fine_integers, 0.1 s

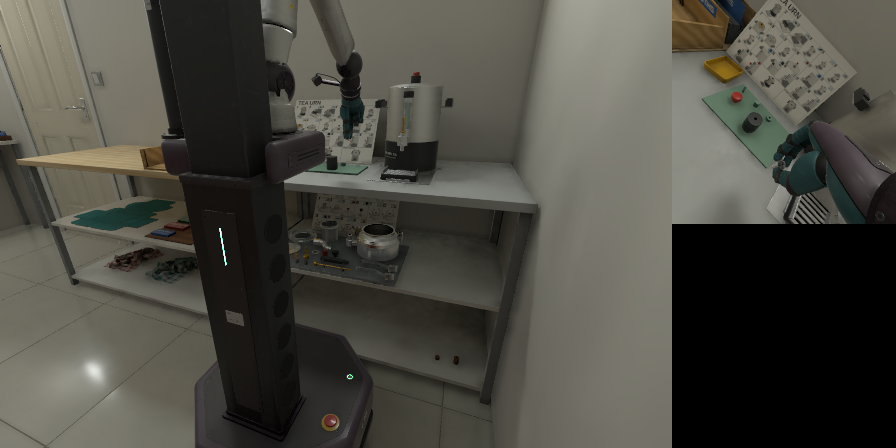R 454 -46 931, 0 0 -100, 97 25 0, 7, tips 15 34 124, 24 56 126, 6 56 125, -10 42 56, -22 42 51. Base. Camera -598 -419 1044, 86 35 -37, 37 -93 -2
45408,-4569,93107,-19216,-24847,-44,670,1531,3403,12415,2362,5591,12583,588,5555,12512,-1012,4220,5613,-2181,4179,5084,0,0,0

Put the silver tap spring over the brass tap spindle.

45190,-7593,94947,-21871,-22590,-31,0,1587,4237,12199,2261,5135,12434,638,5103,12330,-1024,4243,5590,-2127,4135,5167,12,-11,-2
